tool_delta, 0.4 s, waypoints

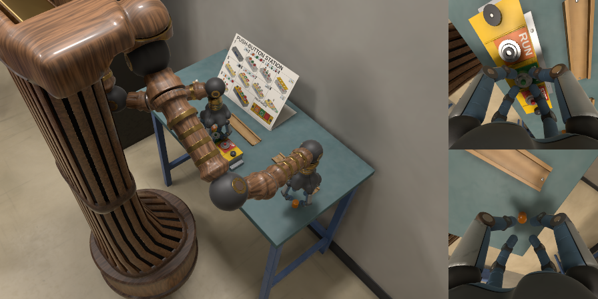R 310 1370 862, 0 100 0, 32 0 -95, 46, tips 0 -33 179, 33 0 179, 0 33 179, -32 0 179. L -28 1376 1188, 0 100 0, 49 0 87, 40, tips 0 30 179, 29 -3 179, -4 -30 179, -30 3 179. Base. Camera 1458, 1 78 62, 100 -1 0

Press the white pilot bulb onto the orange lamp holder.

R499500500500500501501t500500500i500500500m500500500r500500500 L537525470500500500513t500507500i507502500m502493500r493498500 B500500500
